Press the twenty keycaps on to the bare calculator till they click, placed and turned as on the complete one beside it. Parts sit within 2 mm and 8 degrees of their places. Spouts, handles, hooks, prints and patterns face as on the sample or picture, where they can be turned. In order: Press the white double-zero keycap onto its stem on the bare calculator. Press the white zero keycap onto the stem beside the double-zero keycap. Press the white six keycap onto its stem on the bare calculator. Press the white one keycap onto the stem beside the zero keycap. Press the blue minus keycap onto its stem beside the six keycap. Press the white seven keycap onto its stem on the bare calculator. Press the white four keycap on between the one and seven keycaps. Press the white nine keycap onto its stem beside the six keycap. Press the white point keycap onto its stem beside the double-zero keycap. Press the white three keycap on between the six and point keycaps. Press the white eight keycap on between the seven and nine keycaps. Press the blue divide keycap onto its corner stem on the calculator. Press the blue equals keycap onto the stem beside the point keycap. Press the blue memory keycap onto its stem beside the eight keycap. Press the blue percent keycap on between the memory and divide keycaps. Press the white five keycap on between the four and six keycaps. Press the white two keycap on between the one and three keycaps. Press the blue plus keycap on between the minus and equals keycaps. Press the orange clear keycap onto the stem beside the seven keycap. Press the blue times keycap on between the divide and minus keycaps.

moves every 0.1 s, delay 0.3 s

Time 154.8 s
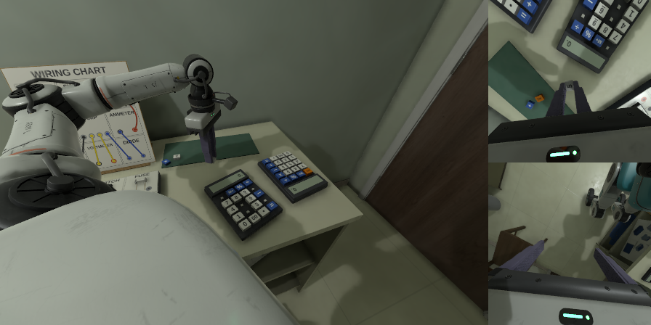C540 R609530191500600500434500575128e569489133 L471592363499600501480501402020e404535331 E549540

L530505456499470500500e526508517
L527507461500472499500e526510514
L523509467500477499500
L516510477499484500500
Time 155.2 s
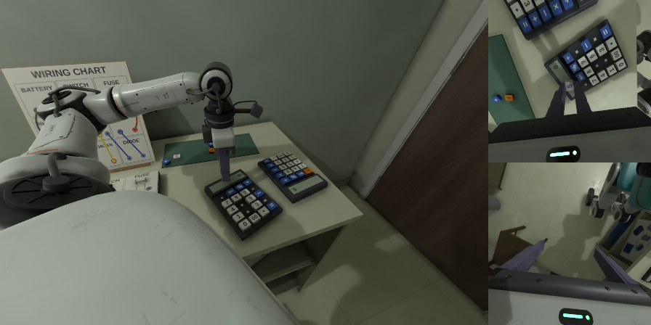C540 R609529191500600500434500575128e569488133 L486593341499600501532501405020e415540339 E549540

L509510487499490500500
L504507494
hold
L500500500
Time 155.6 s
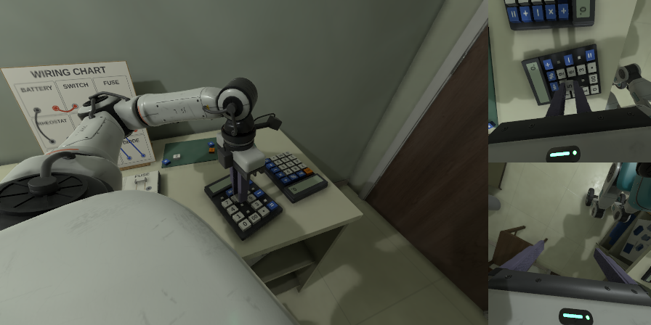C540 R609529191500600500434500575128e569488133 L495597328499600500559501419020e424545343 E549540

hold
hold
L500503500
L499506500500499500500
L499506500
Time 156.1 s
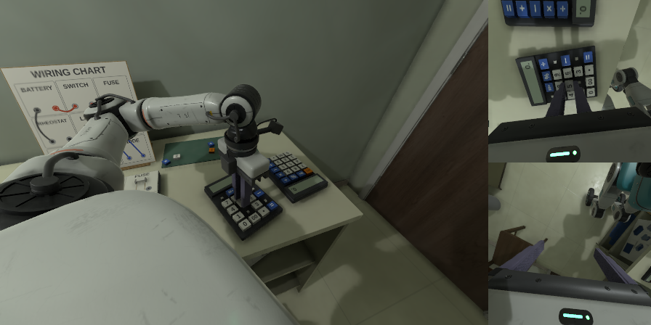C540 R609529191500600500434500575128e569488133 L496598327500600500560500420020e424545343 E549540

L500504500
L500502500
hold
hold
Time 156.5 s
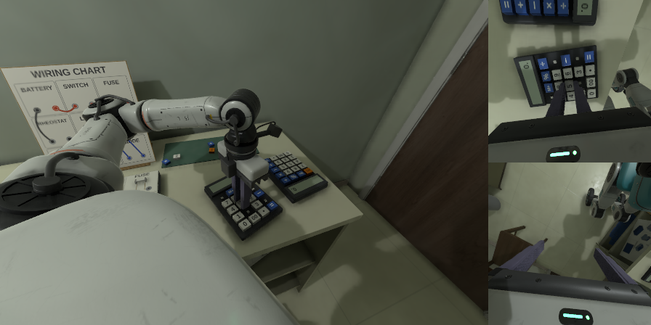C540 R609529191500600500434500575128e569488133 L496600327500600500561500421020e423545342 E549540

L500500500500500500510
L500500500500500500506
hold
hold
L500498500
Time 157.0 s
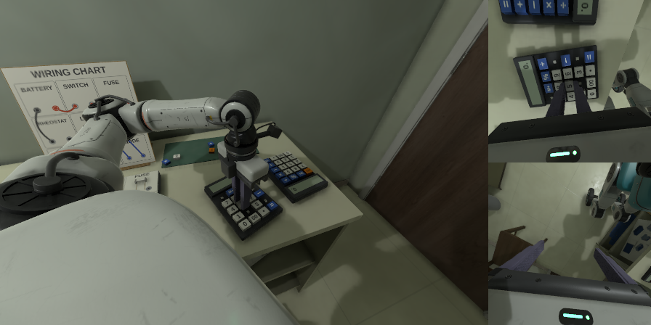C540 R609529191500600500434500575128e569488133 L496600327500600500561500421030e423546342 E549540

L500495500
L501495500
hold
hold
